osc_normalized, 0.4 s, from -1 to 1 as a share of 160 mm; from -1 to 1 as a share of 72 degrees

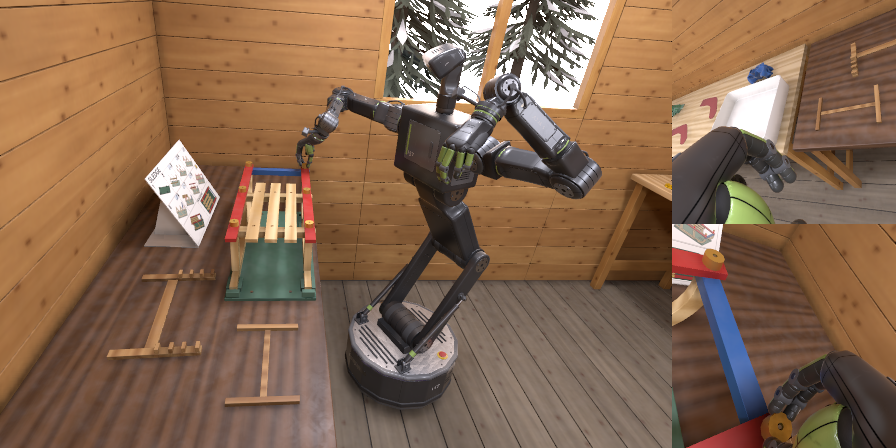R 350 -402 219, 0 0 -100, 29 -96 0, 19, tips 15 29 124, 24 62 125, 6 64 126, -10 43 56, -22 42 51. L 364 401 480, 1 1 -100, -99 -17 -1, 33, tips 16 -23 124, 24 -71 126, 7 -71 125, -10 -40 66, -21 -39 60. Base. Camera 1078 1041 831, -47 -74 -48, -87 50 7

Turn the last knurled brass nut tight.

[0.005, -0.002, 0.000, -0.004, 0.000, -0.430, 0.46, -0.014, -0.103, 0.021, 0.011, 0.067, 0.011, 0.002, 0.064, 0.014, 0.000, 0.000, 0.000, 0.000, 0.000, 0.000, 0.005, 0.001, -0.002, 0.000, 0.000, 0.000, 0.32, 0.000, 0.000, 0.000, 0.000, 0.000, 0.000, 0.000, 0.000, 0.000, 0.000, 0.000, 0.000, 0.000, 0.000, 0.000, 0.000, 0.000, 0.000]
